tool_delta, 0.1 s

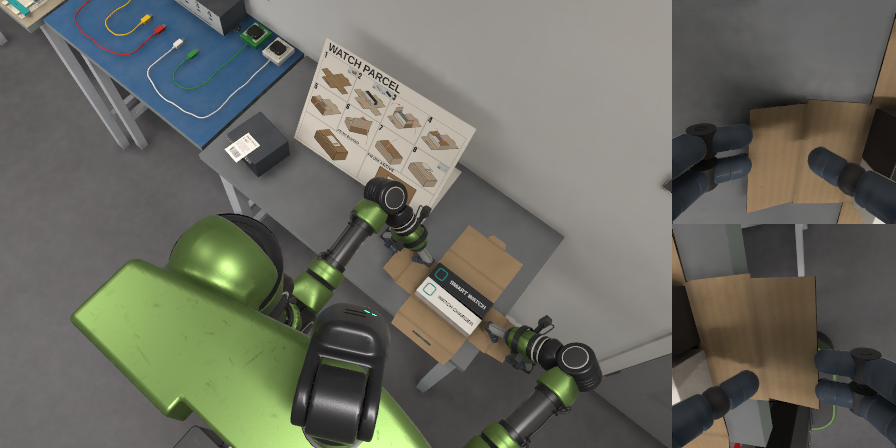R 392 1337 253, -17 97 15, 74 22 -64, 37, tips 0 -26 130, 12 28 132, -12 28 131. L 184 1330 478, 8 100 -6, 76 -10 -64, 37, tips 0 25 129, 12 -29 133, -12 -29 133. Base. Camera 1349, 1 92 39, 100 -1 0

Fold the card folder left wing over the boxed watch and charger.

R500490489489500500485t500500500i500493499m500493498 L499512488499500500490t500500500i500511495m500510497 B500500500
